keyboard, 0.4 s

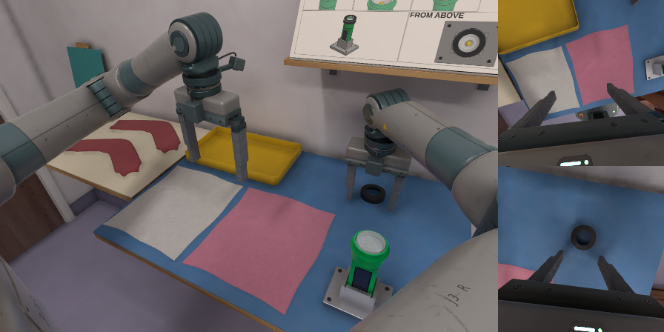R 261 530 570, 6 99 10, 87 0 -50, 86. L -98 374 537, 0 100 0, 79 0 -61, 128. Base. Camera 560, -4 58 81, 100 8 0

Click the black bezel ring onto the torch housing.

R> d18 f10 w32 i1 e1
